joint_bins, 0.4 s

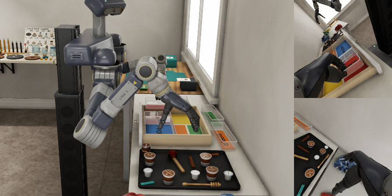R joints 94 70 -40 101 78 -104 -7, 351 -487 1069, 0 0 -100, 100 0 0, 96, tips 15 -12 123, 21 106 124, 4 106 125, -13 107 122, -28 104 102. L joints 90 62 -80 96 107 -99 -83, 333 314 895, -1 -12 -99, 4 99 -12, 0, tips 15 -42 124, 23 -54 125, 6 -53 125, -10 -42 56, -22 -41 51. Torso joints 541. Base. Camera 211 -1525 1531, 3 94 -33, 100 -2 2

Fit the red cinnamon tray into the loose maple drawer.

128 128 128 128 128 128 128 255 128 128 128 128 128 128 128 128 128 128 128 128 128 128 128 129 122 123 125 121 130 121 0 128 128 128 128 128 128 128 128 128 128 128 128 128 128 128 128 128 128 128
